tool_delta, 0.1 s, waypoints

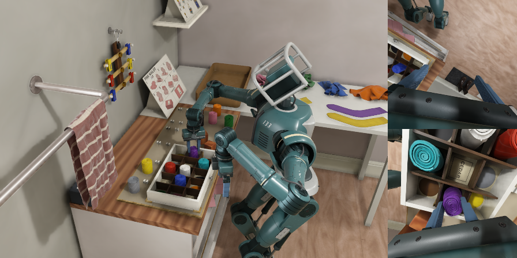R 3 1119 1545, 0 100 0, -97 0 -25, 39. L 114 919 1055, 1 100 1, 9 1 -100, 110. Base. Camera 1210, 0 54 84, 100 0 0

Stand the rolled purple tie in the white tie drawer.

R500500510499500499499 L500500500499499500500 B500500500
